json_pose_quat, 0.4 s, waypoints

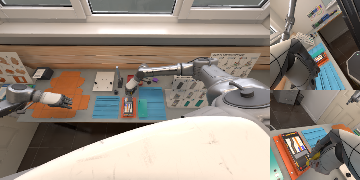R 489 -112 114, -3 2 -100, -23 97 3, 4, tips 17 42 133, 25 62 135, 7 63 134, -11 36 73. L 451 302 240, -9 -29 -95, 30 91 -30, 0, tips 23 -48 87, 19 -50 134, 6 -47 80, -11 -44 71. Base. Head -18 60. Camera 118 -19 835, 47 -16 -87, -31 -95 0
{"right": {"position": [0.489, -0.112, 0.114], "rotation": [0.014, 0.115, -0.993, -0.012], "gripper": 0.004, "thumb": [0.017, 0.042, 0.133], "index": [0.025, 0.062, 0.135], "middle": [0.007, 0.063, 0.134], "ring": [-0.011, 0.036, 0.073]}, "left": {"position": [0.451, 0.302, 0.240], "rotation": [0.023, -0.156, -0.976, 0.150], "gripper": 0.000, "thumb": [0.023, -0.048, 0.087], "index": [0.019, -0.050, 0.134], "middle": [0.006, -0.047, 0.080], "ring": [-0.011, -0.044, 0.071]}, "base": [0.000, 0.000, 0.000], "head": [-0.315, 1.046]}

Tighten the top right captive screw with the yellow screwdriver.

{"right": {"position": [0.488, -0.112, 0.111], "rotation": [0.005, -0.176, -0.984, -0.012], "gripper": 0.000, "thumb": [0.021, 0.061, 0.125], "index": [0.024, 0.052, 0.131], "middle": [0.006, 0.053, 0.130], "ring": [-0.011, 0.037, 0.072]}, "left": {"position": [0.452, 0.302, 0.240], "rotation": [0.025, -0.158, -0.975, 0.154], "thumb": [0.022, -0.049, 0.087], "index": [0.018, -0.051, 0.134]}, "head": [-0.313, 1.046]}
